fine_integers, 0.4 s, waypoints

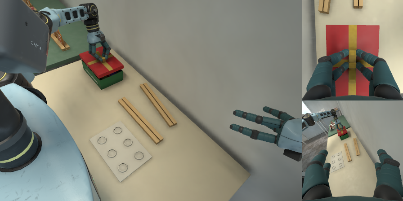R 520 -196 356, 14 88 -46, 91 -29 -30, 112, tips 19 -66 131, 19 66 131, -19 66 131, -19 -66 131. L 486 535 128, -1 -34 -94, -100 4 0, 12, tips 19 14 130, 19 -15 131, -19 -16 131, -19 15 131. Base. Camera 102 -222 743, 48 46 -75, 75 -66 7
52039,-19609,35551,-18507,-11062,-8407,11170,1859,-6587,13115,1857,6569,13122,-1857,6569,13122,-1857,-6571,13121,48648,53451,12796,19868,-20720,3475,1193,1856,1357,13024,1857,-1456,13105,-1857,-1556,13080,-1857,1461,13080,0,0,0

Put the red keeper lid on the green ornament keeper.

52032,-19652,35545,-18444,-11127,-8362,11170,1858,-6583,13116,1857,6567,13123,-1857,6567,13123,-1857,-6567,13123,48541,53247,12028,19742,-20730,3471,23,1856,-42,12424,1857,1059,11844,-1857,822,11894,-1857,-1003,11845,-2,-28,2
